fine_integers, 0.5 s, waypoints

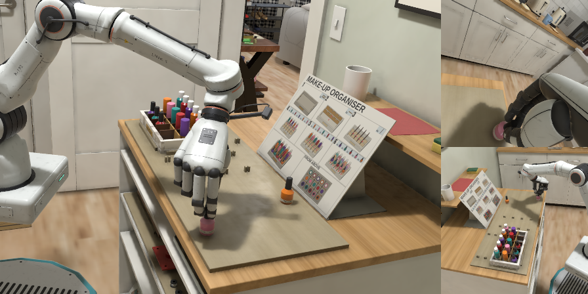R 654 -230 82, 0 0 -100, -18 -98 0, 7, tips 21 52 177, 34 81 178, 9 79 178, -14 57 91, -30 56 82. Camera 702 -1221 668, -3 92 -40, 99 7 8
65433,-22962,8239,-31277,2786,34,707,2148,5163,17679,3360,8118,17819,874,7883,17833,-1394,5692,9086,-3041,5569,8233

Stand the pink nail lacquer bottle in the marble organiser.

62997,-16477,15191,-31337,2921,23,0,2247,6209,17327,3266,7462,17616,887,7257,17514,-1380,5805,8310,-2989,5779,7576
